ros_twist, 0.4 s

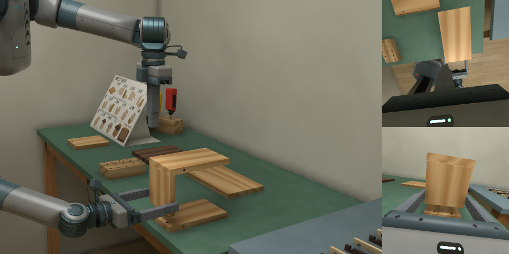R 541 -168 78, 87 49 2, 49 -87 0, 119. L 512 -116 290, 0 0 -100, 49 -87 0, 0. Base. Camera 525 -1381 599, 7 97 -25, 100 -7 3

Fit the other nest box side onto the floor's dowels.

right_twist: {linear: {x: 0.001, y: 0.000, z: -0.002}, angular: {x: 0.00, y: 0.00, z: 0.00}}
right_gripper: {position: 0.109}
left_twist: {linear: {x: 0.044, y: -0.080, z: -0.119}, angular: {x: 0.00, y: 0.00, z: 0.00}}
left_gripper: {position: 0.000}
cmd_vel: {linear: {x: 0.000, y: 0.000}, angular: {z: 0.000}}
